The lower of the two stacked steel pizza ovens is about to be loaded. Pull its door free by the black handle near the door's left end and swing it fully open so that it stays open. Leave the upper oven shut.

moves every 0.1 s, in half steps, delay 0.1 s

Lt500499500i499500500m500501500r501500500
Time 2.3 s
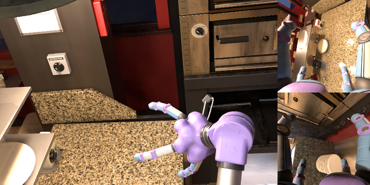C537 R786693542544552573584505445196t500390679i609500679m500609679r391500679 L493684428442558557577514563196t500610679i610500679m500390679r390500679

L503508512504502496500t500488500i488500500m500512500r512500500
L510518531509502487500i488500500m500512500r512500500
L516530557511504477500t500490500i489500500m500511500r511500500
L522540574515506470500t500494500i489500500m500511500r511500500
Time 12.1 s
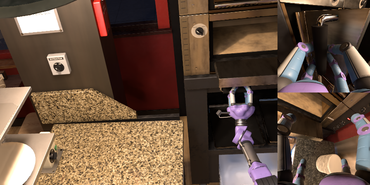C537 R786693542544552573584505445196t500390679i609500679m500609679r391500679 L591784606512439578426442466027t500522678i525499681m502475680r478500679

L500518502i500502499m496500500
L500516502496502500500i499501498m497501499
L500512504i498500498m498502499
Li498499499m501502499
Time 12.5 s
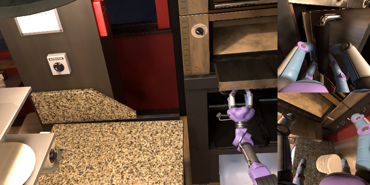C537 R786693542544552573584505445196t500390679i609500679m500609679r391500679 L591787607512441580426440468028t500523679i525501679m498475680r477500679

Lm502502499
Lt500499499
hold
Lt500506499i506500500m500493500r493500500
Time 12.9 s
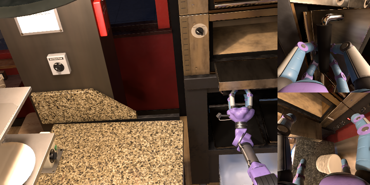C537 R786693542544552573584505445196t500390679i609500679m500609679r391500679 L591788607512442580426440468027t500524679i523500679m500477679r477500679

L500500498t500520498i518500500m500481500r479500499
L500496496t500529498i526500500m500474500r472500499
L500496496t500521499r479500500
L500498496t500508501r490500501
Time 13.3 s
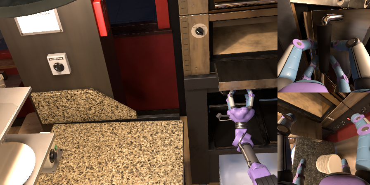C537 R786693542544552573584505445196t500390679i609500679m500609679r391500679 L591788607512442580426440468071t500548678i542500679m500458679r456500678

L497502494
L497504492
L497508490t500500501
L496512486
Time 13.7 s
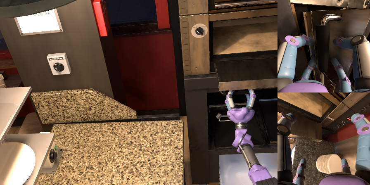C537 R786693542544552573584505445196t500390679i609500679m500609679r391500679 L590788605512442580426440468081t500551679i550500679m500450679r450500679

L496516478t500499500
L492524469
L489534457504502502500
L486542447506504503500
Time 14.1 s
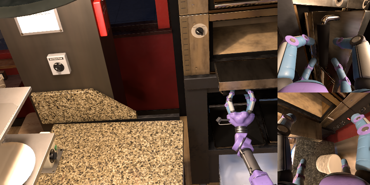C537 R786693542544552573584505445196t500390679i609500679m500609679r391500679 L589792600513442580426440468080t500550679i550500679m500450679r450500679

L485550439506504503500
L485552435506504503500
L485552441506504501500
L487544451506504501500
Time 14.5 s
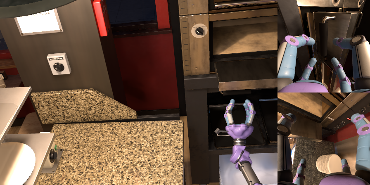C537 R786693542544552573584505445196t500390679i609500679m500609679r391500679 L586803587516439578427440468080t500550679i550500679m500450679r450500679

L492534463504504502500
L493520475
L497510488
hold
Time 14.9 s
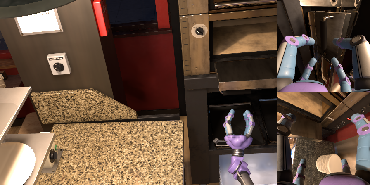C537 R786693542544552573584505445196t500390679i609500679m500609679r391500679 L584809580518438576427440468080t500550679i550500679m500450679r450500679

L500502500502500500500
hold
hold
hold
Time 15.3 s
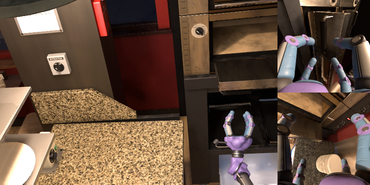C537 R786693542544552573584505445196t500390679i609500679m500609679r391500679 L584809580518437576427440468080t500550679i550500679m500450679r450500679

hold
hold
hold
hold
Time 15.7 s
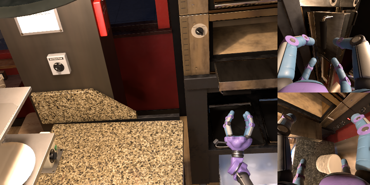C537 R786693542544552573584505445196t500390679i609500679m500609679r391500679 L584809580518437576427440468080t500550679i550500679m500450679r450500679

hold
hold
hold
hold
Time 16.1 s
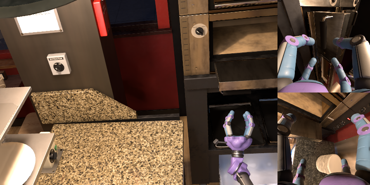C537 R786693542544552573584505445196t500390679i609500679m500609679r391500679 L584809580518437576427440468080t500550679i550500679m500450679r450500679

hold
hold
hold
hold
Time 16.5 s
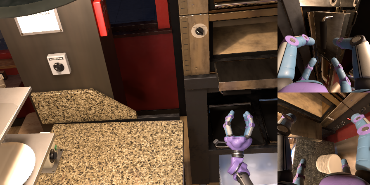C537 R786693542544552573584505445196t500390679i609500679m500609679r391500679 L584809580518437576427440468080t500550679i550500679m500450679r450500679

done
